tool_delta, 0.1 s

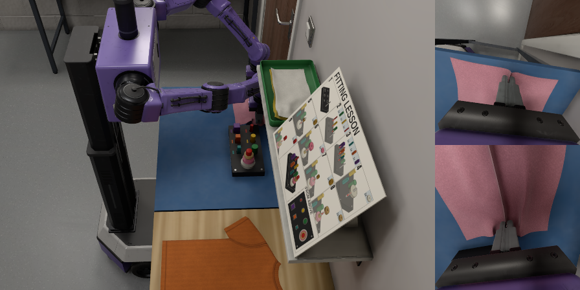R 201 1352 1334, 1 100 0, 100 -1 2, 2. L 197 1353 1533, 0 100 0, 100 0 2, 2. Base. Camera 1367, 1 75 66, 100 -2 0

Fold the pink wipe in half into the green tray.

R499499502500500500498 L500500502499500500498 B500500500
